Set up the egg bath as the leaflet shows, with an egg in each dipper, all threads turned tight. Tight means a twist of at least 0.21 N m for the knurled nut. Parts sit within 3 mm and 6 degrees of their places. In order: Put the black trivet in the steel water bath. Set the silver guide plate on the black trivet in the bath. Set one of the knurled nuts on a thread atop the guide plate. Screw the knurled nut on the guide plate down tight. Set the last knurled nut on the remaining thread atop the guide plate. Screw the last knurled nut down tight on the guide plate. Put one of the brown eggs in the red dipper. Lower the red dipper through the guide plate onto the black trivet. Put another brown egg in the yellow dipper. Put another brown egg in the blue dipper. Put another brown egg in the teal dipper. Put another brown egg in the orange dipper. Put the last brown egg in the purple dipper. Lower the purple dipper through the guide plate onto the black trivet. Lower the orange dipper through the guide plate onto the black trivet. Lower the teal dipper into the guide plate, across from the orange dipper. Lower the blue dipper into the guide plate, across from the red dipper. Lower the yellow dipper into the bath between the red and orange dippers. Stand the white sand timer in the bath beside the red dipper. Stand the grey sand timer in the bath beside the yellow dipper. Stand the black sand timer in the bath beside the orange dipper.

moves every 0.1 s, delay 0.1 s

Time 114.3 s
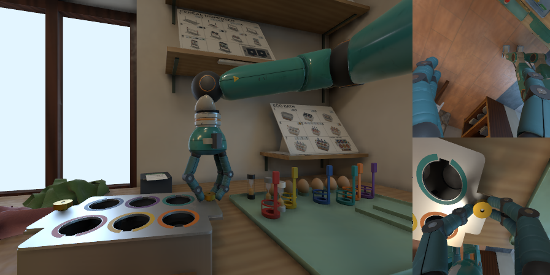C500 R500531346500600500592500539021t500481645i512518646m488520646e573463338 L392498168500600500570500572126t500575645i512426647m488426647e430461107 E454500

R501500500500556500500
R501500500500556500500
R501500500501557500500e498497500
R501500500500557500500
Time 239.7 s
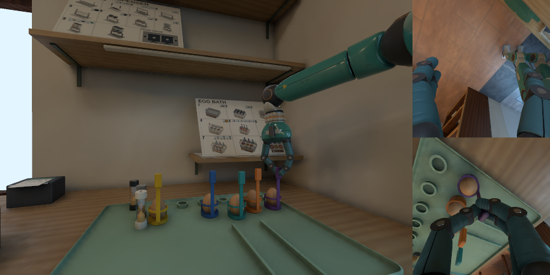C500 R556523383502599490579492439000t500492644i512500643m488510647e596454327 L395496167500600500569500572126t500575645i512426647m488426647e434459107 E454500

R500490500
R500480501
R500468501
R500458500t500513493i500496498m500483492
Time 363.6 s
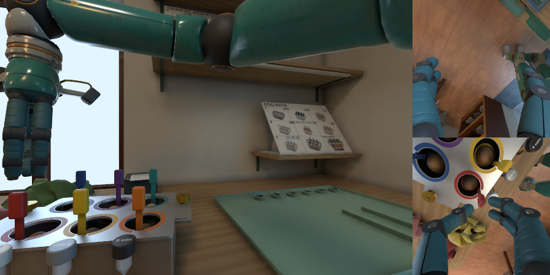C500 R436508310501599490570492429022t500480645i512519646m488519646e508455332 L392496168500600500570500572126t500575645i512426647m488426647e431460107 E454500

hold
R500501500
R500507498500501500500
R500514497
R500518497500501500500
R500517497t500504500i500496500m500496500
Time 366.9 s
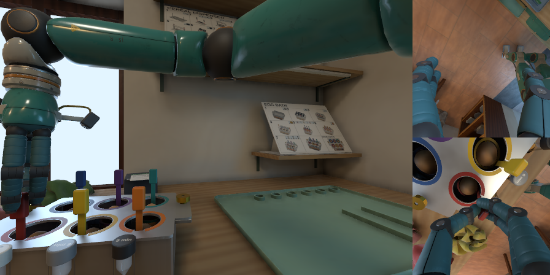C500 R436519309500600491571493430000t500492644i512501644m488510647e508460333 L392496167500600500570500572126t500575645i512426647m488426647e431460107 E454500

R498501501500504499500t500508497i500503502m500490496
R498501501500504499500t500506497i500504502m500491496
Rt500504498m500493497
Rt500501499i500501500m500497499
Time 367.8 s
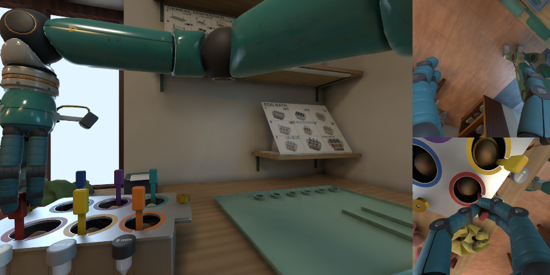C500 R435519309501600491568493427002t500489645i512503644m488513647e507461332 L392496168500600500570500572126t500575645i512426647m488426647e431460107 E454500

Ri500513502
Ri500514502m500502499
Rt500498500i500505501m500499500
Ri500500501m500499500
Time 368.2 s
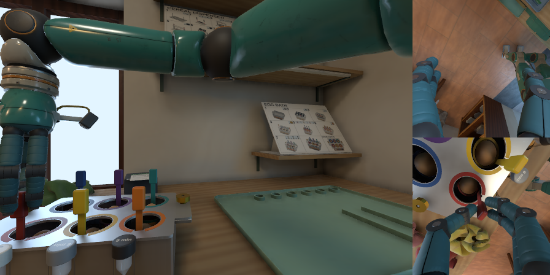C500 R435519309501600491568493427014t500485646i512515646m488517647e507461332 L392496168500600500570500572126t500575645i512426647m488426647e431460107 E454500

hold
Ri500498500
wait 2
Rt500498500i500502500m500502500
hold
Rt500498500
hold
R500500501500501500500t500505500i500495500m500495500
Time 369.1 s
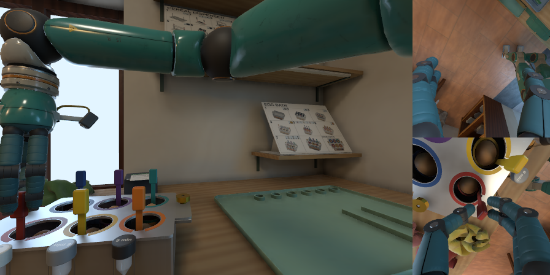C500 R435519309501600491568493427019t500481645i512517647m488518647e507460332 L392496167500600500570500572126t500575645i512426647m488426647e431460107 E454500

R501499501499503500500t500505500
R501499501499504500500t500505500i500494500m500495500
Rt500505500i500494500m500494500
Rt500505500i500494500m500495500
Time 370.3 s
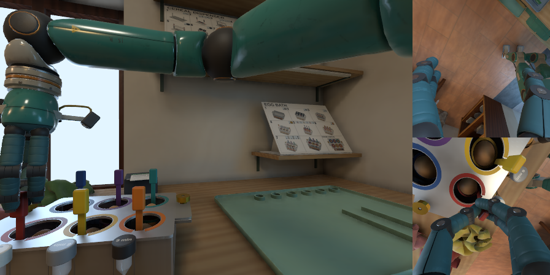C500 R435519310500599490565492424000t500493644i512499643m488510647e508460333 L392496167500600500570500572126t500575645i512426647m488426647e431460107 E454500

hold
Ri500492496
hold
R500499500
R500498500500499500500
R500497500500496500500
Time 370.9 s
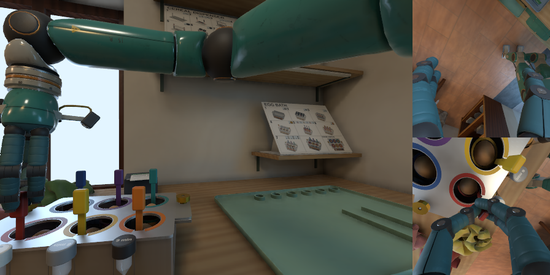C500 R435519310500599490565492424000t500493644i512499643m488510647e508460333 L392496168500600500570500572126t500575645i512426647m488426647e431460107 E454500

R500498500500494500500
R500499500501493500500
R501499500501495500500
hold
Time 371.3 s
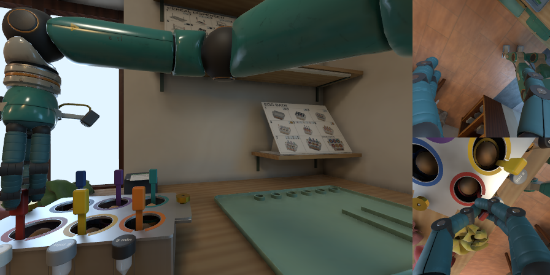C500 R435518310501600490570492429000t500493644i512499643m488510647e507460333 L392496168500600500570500572126t500575645i512426647m488426647e431460107 E454500

hold
hold
hold
R499501501500501500500
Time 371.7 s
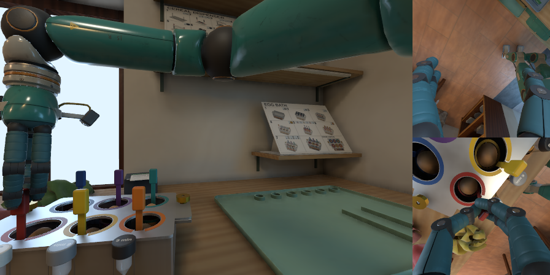C500 R436518310501600491572493431000t500493644i512499643m488510647e507460333 L392496168500600500570500572126t500575645i512426647m488426647e431460107 E454500

R498501501500502499500
R498502501500502499500
hold
R500502500
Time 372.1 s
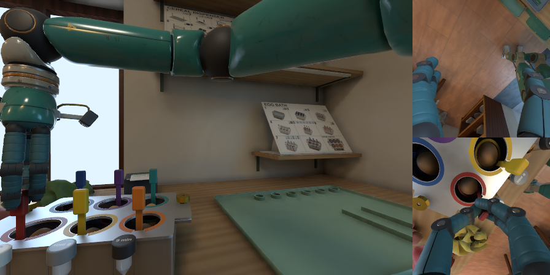C500 R435518310502600491570492429000t500493644i512499643m488510647e507460332 L392496167500600500570500572126t500575645i512426647m488426647e431460107 E454500

R500502500
hold
hold
hold
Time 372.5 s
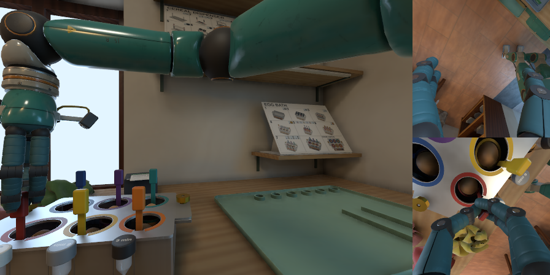C500 R435519310502600491570492429000t500492644i512499643m488510647e507461332 L392496167500600500570500572126t500575645i512426647m488426647e431460107 E454500

Rt500515492i500494497m500482492
Rt500513494i500496498m500484493
Rt500511495i500497499m500485494
Rt500510495i500498499m500486494
Rt500510496i500499499
Rt500509496m500487494
Rt500507497i500500499m500488495
Rt500506498i500501501m500490496
Rt500504498i500502501
Ri500502501m500491496
Rt500503499m500494498
Rt500501500i500501500m500498499
Rt500499500m500501500
Rt500498500i500502500m500502500
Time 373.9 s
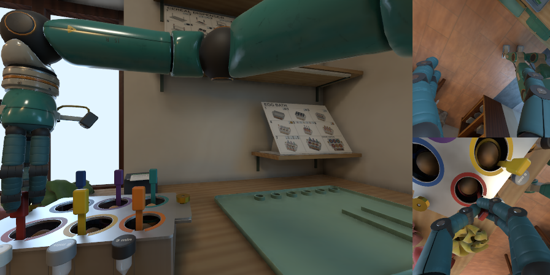C500 R435519310502600491570492429000t500491645i512501644m488511647e507461332 L392496167500600500570500572126t500575645i512426647m488426647e431460107 E454500

Rt500497500i500504500m500503500
Rt500495500i500505500m500504500
Rt500494500i500513502m500506499
Ri500515503
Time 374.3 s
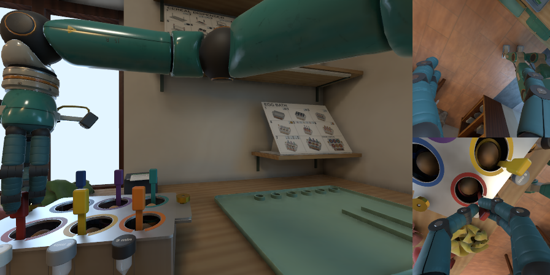C500 R435519310502600491570492429006t500487645i512504643m488515647e507461332 L392496168500600500570500572126t500575645i512426647m488426647e431460107 E454500

Ri500513503m500503499
Ri500505501m500499500
hold
Ri500499500
hold
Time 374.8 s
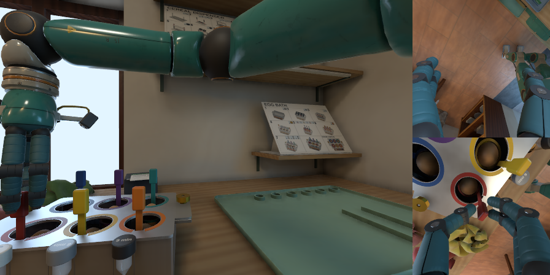C500 R435519310502600491570492429017t500483645i512517646m488517646e507461332 L392496168500600500570500572126t500575645i512426647m488426647e431460107 E454500

Rm500499500
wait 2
R500499500t500491500i500509500m500509500
R500497500t500482500i500517500m500517500
R500497500t500475500i500524500m500525500
R500497500t500473500i500527500m500528500
R500498500t500477500i500523500m500523500
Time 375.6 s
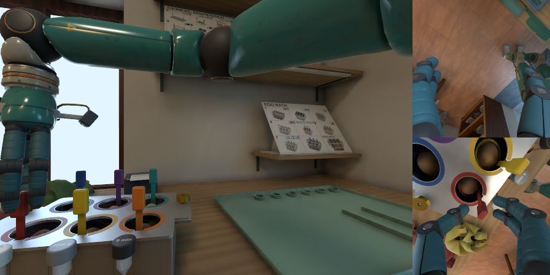C500 R435518310502600491570492429045t500468646i512530647m488530647e507460332 L392496167500600500570500572126t500575645i512426647m488426647e431460107 E454500

R500497500500501500500
R499497500500503500500
R499498500500507500500
R498500499499516499500
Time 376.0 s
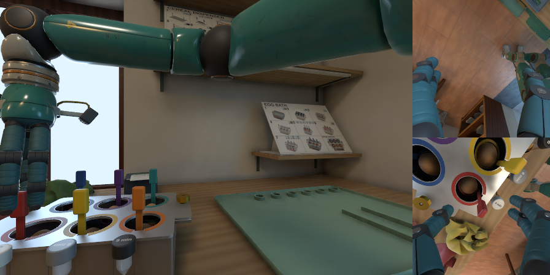C500 R435517310502600491569492428089t500446646i512552647m488552647e507460332 L392496167500600500570500572126t500575645i512426647m488426647e431460107 E454500

R496501499499524499500m500501500e499495498
R495502498499528498500
R495502498499530499500
R496504499498531499500
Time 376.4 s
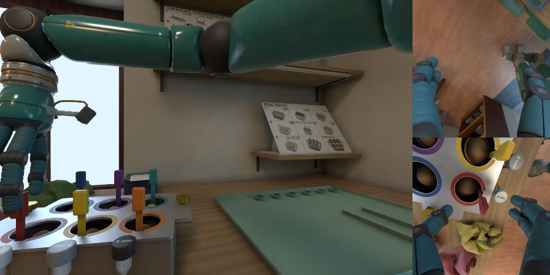C500 R433517310500599489543490410090t500445646i512553647m488553647e506458331 L392496167500600500569500572126t500575645i512426647m488426647e431460107 E454500

R496502499498530499500
R496502499498530499500
R496502498498530499500
R496502499498527500500
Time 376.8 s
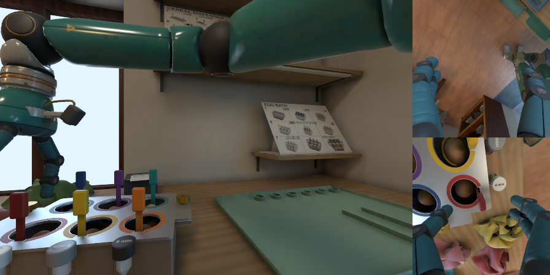C500 R431519309497599487499487401091t500445646i512553647m488553647e506459331 L392497167500600500570500572126t500575645i512426647m488426647e431460107 E454500

R496503499499522500500
R497505499499517500500
R497507499499512500500
R497508500499508500500
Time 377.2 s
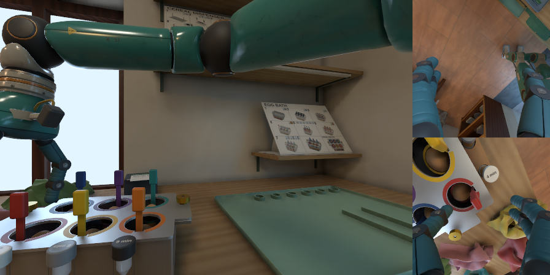C500 R430520308493599486466485407091t500445646i512553647m488553647e507458332 L392497167500600500570500572126t500575645i512426647m488426647e431460107 E454500

R497508499499505500500
R498508499499504499500
R498509499499504499500
R498509499499504500500
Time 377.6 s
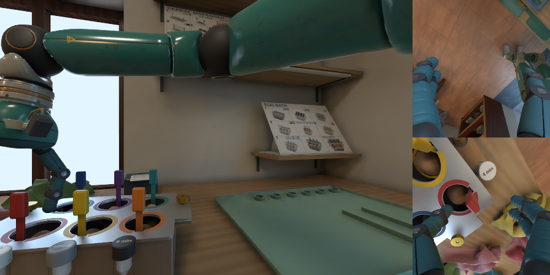C500 R428524308492599486457484411091t500445646i512553647m488553647e506460331 L392497167500600500570500572126t500575645i512426647m488426647e431460107 E454500

R498507499499504500500
R499504499499503500500
R499502500
hold
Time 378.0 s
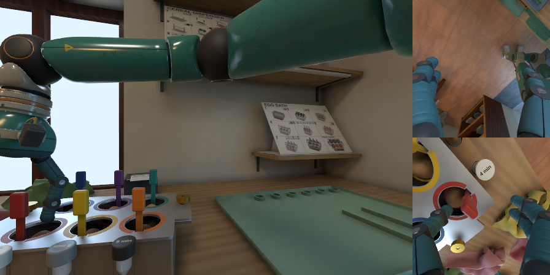C500 R428526308492598485452483414091t500445646i512553647m488553647e505462331 L392497167500600500570500572126t500575645i512426647m488426647e431460107 E454500

hold
hold
R500501500
R500503500
R501505500
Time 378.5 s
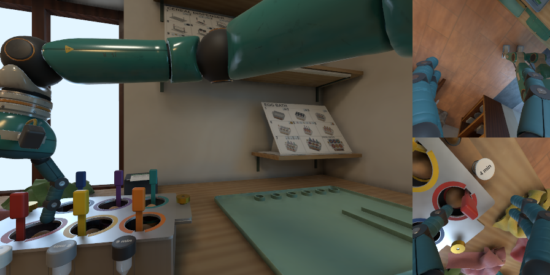C500 R427527308491598484452482414091t500445646i512553647m488553647e505462331 L392497167500600500570500572126t500575645i512426647m488426647e431460107 E454500

R501506500
R500505500
R499503499
R499501499
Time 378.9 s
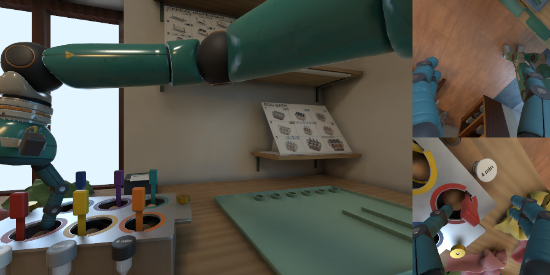C500 R428529308492598484452482414091t500445646i512553647m488553647e505463332 L392497167500600500570500572126t500575645i512426647m488426647e431460107 E454500

R499500498
R499500497
R499499497
R500499497
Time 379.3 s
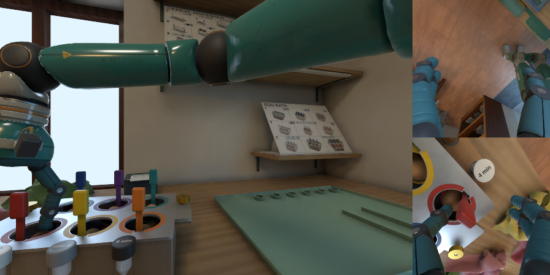C500 R427529307492598485452482414091t500445646i512553647m488553647e505463331 L392497167500600500570500572126t500575645i512426647m488426647e431460107 E454500

hold
R500500499
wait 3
R500501500
hold
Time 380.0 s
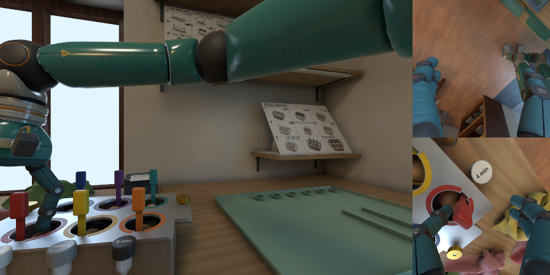C500 R427529306492598485452482414091t500445646i512553647m488553647e505463331 L392497167500600500570500572126t500575645i512426647m488426647e431460107 E454500

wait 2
R499500499
R499500498
R499500498
R499500497
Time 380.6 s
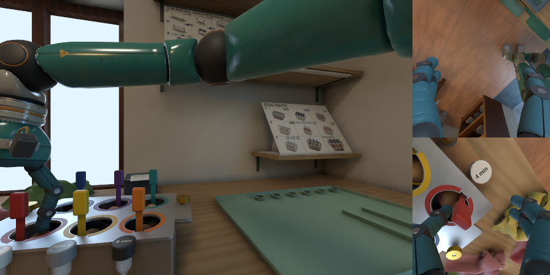C500 R427529306492598485452482414091t500445645i512553647m488553647e504463331 L392497167500600500570500572126t500575645i512426647m488426647e431460107 E454500

R499500497t500501500
R500500497
R500501497
R499501497
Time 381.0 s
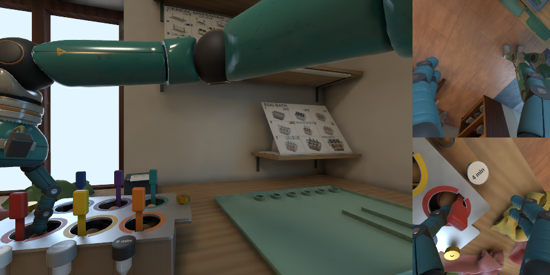C500 R427529305492598485452483414091t500445645i512553647m488553647e504463331 L392497167500600500570500572126t500575645i512426647m488426647e431460107 E454500

hold
Rt500502500
hold
hold
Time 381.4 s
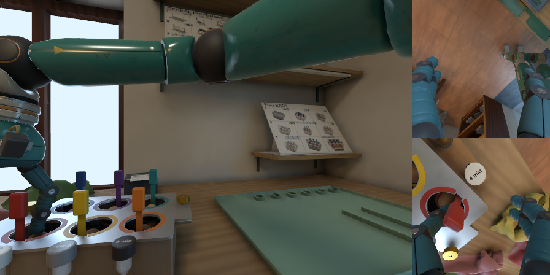C500 R427529304492599485452483414092t500444645i512553647m488553647e503463330 L392497167500600500570500572126t500575645i512426647m488426647e431460107 E454500

R500500499t500502501
R500498499
R500496500t500502501
R500493501t500501500
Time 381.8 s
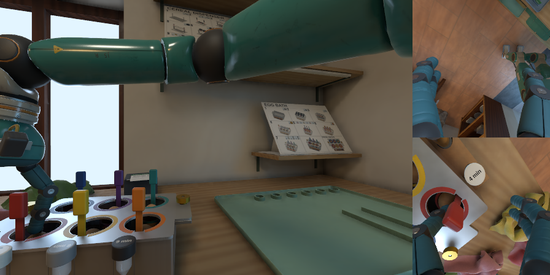C500 R427529304492599485452483414090t500446646i512553647m488553647e503463330 L392497167500600500570500572126t500575645i512426647m488426647e431460107 E454500

R500486502t500499500
R500480502
R500477501
R500476501
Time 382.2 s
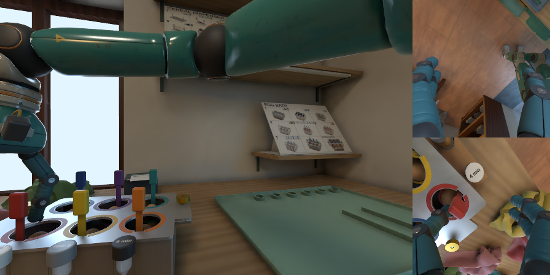C500 R427523304491598485452482414090t500446646i512553647m488553647e504460330 L392497167500600500570500572126t500575645i512426647m488426647e431460107 E454500

R501478502
R500482502
R500490501
hold
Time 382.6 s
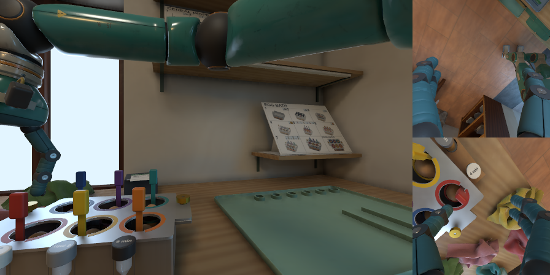C500 R427514305491598484452482414090t500446646i512553647m488553647e505456330 L392497167500600500570500572126t500575645i512426647m488426647e431460107 E454500

hold
R500508500
R500516500
R500523500
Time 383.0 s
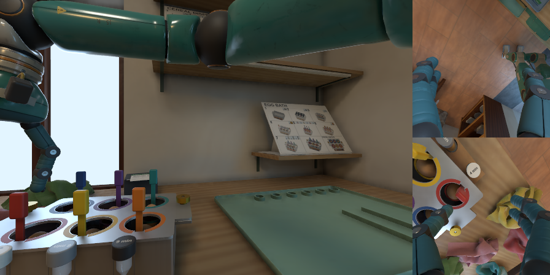C500 R427514305491598485452482414090t500446646i512553647m488553647e505456330 L392497167500600500570500572126t500575645i512426647m488426647e431460107 E454500

R500525500
R501523500
R500519500
R500512500
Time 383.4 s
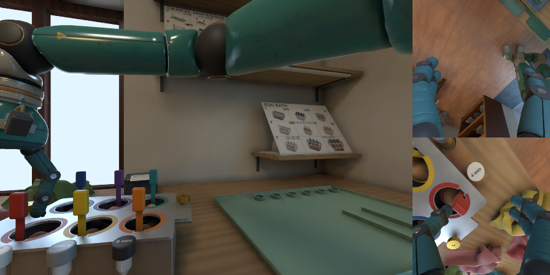C500 R427524305492598485452482414090t500446646i512553647m488553647e504461331 L392497167500600500570500572126t500575645i512426647m488426647e431460107 E454500

R500507500
R500504500
R500503500
R500503500
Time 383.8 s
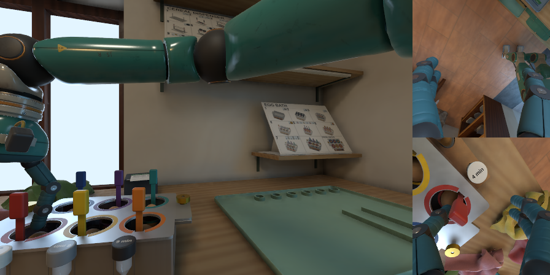C500 R427528305492598484452482414090t500446646i512553647m488553647e504463331 L392497167500600500570500572126t500575645i512426647m488426647e431460107 E454500

R500503500
R500502499
R500500498
R500500498e499495499
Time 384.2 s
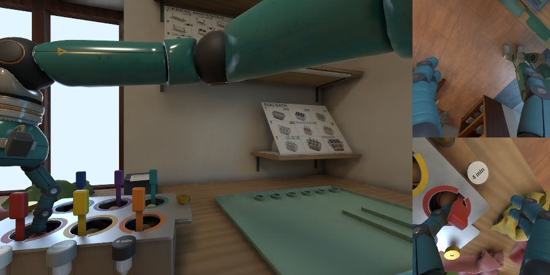C500 R427529305492598485452482414090t500446646i512553647m488553647e504463331 L392497167500600500570500572126t500575645i512426647m488426647e431460107 E454500

R500500498e499496499
R500499499
R500498499t500501499
R500498500
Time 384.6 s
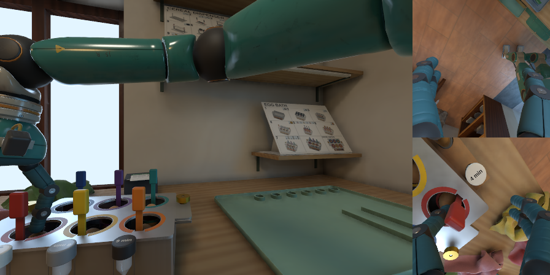C500 R427528304492598485452483414091t500445646i512553647m488553647e504462331 L392496167500600500570500572126t500575645i512426647m488426647e431460107 E454500

R500496500
R500490500
R500484500
R499478500
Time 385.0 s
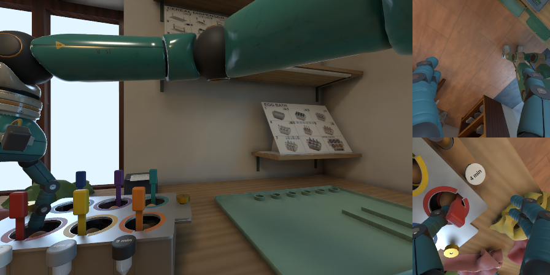C500 R427526304492598485452482414090t500446645i512553647m488553647e504461330 L392497167500600500570500572126t500575645i512426647m488426647e431460107 E454500

R500475500
R500477500
R500481500
R500489501
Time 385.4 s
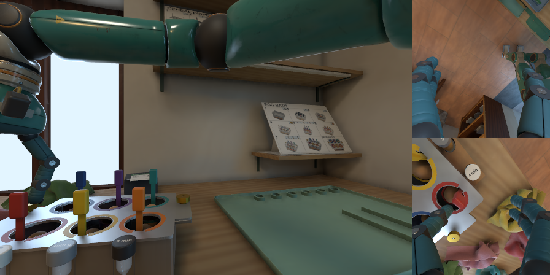C500 R427517304491598485452482414090t500446645i512553647m488553647e505456330 L392497167500600500570500572126t500575645i512426647m488426647e431460107 E454500

hold
hold
hold
R499490500
